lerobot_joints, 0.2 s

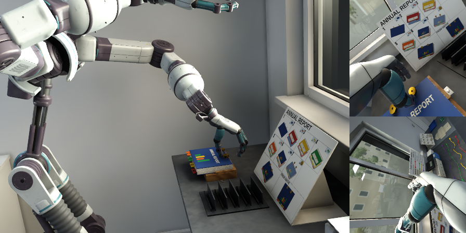R joints 33 102 10 133 -133 66 1, 625 -441 738, 95 30 -1, 27 -87 -41, 119, tips 21 -14 152, 30 130 154, 6 130 155. L joints 96 27 -107 101 35 -62 86, 704 -38 82, 0 0 -100, -99 16 0, 55, tips 23 -18 153, 34 -92 154, 9 -94 155. Torso joints 515. Base. Camera 396 -1630 740, 5 96 -28, 99 -8 -10
{"right_j1.pos": 33.1, "right_j2.pos": 101.6, "right_j3.pos": 10.1, "right_j4.pos": 132.9, "right_j5.pos": -132.9, "right_j6.pos": 66.2, "right_j7.pos": 1.0, "right_grip.pos": 100, "right_thumb_x.pos": 21.3, "right_thumb_y.pos": -13.6, "right_thumb_z.pos": 151.9, "right_index_x.pos": 29.9, "right_index_y.pos": 129.6, "right_index_z.pos": 153.6, "right_middle_x.pos": 5.8, "right_middle_y.pos": 130.2, "right_middle_z.pos": 154.5, "left_j1.pos": 96.0, "left_j2.pos": 26.8, "left_j3.pos": -107.4, "left_j4.pos": 100.5, "left_j5.pos": 34.6, "left_j6.pos": -61.6, "left_j7.pos": 85.7, "left_grip.pos": 46, "left_thumb_x.pos": 23.0, "left_thumb_y.pos": -17.9, "left_thumb_z.pos": 153.3, "left_index_x.pos": 33.8, "left_index_y.pos": -92.1, "left_index_z.pos": 154.1, "left_middle_x.pos": 9.0, "left_middle_y.pos": -93.7, "left_middle_z.pos": 154.8, "t1.pos": 515.3, "forward.pos": 0.0, "left.pos": 0.0, "turn_left.pos": 0.0}

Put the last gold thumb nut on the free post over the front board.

{"right_j1.pos": 32.9, "right_j2.pos": 101.5, "right_j3.pos": 10.0, "right_j4.pos": 132.8, "right_j5.pos": -133.1, "right_j6.pos": 66.0, "right_j7.pos": 1.0, "right_grip.pos": 100, "right_thumb_x.pos": 21.2, "right_thumb_y.pos": -13.5, "right_thumb_z.pos": 151.9, "right_index_x.pos": 30.0, "right_index_y.pos": 129.5, "right_index_z.pos": 153.6, "right_middle_x.pos": 5.7, "right_middle_y.pos": 130.2, "right_middle_z.pos": 154.5, "left_j1.pos": 96.2, "left_j2.pos": 26.4, "left_j3.pos": -107.2, "left_j4.pos": 97.1, "left_j5.pos": 36.2, "left_j6.pos": -59.3, "left_j7.pos": 83.4, "left_grip.pos": 40, "left_thumb_x.pos": 21.1, "left_thumb_y.pos": -24.1, "left_thumb_z.pos": 152.7, "left_index_x.pos": 33.7, "left_index_y.pos": -92.0, "left_index_z.pos": 153.8, "left_middle_x.pos": 9.0, "left_middle_y.pos": -92.6, "left_middle_z.pos": 154.2, "t1.pos": 515.8, "forward.pos": 0.1, "left.pos": 0.1, "turn_left.pos": 0.0}
